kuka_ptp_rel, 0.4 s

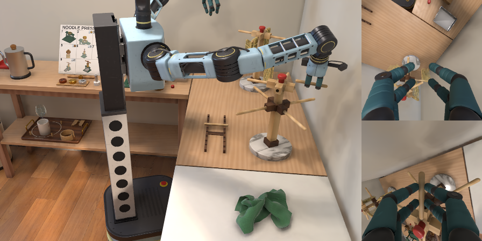R joints 109 50 -95 45 -65 89 -54, 612 -408 344, 29 36 -89, -56 -68 -47, 8, tips 19 -12 130, 19 12 130, -19 11 131, -19 -13 131. L joints 122 62 -84 96 -80 113 134, 458 326 431, 20 5 -98, -13 99 2, 26, tips 18 21 131, 19 -21 131, -19 -21 131, -19 21 131. Torso joints 671. Base. Camera -140 -1406 897, 21 82 -53, 97 -24 0

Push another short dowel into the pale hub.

R: PTP_REL {A1 -2.51, A2 -0.99, A3 0.65, A4 -1.31, A5 0.79, A6 -2.18, A7 -1.25}
R: GRIP(0.0)
R: SET_thumb({thumb_x 0.0, thumb_y -0.9, thumb_z 0.9})
R: SET_index({index_x 0.0, index_y 1.4, index_z 0.9})
L: PTP_REL {A1 0.03, A2 -0.03, A3 0.02, A4 0.06, A5 0.03, A6 0.03, A7 0.09}
L: GRIP(26.6)
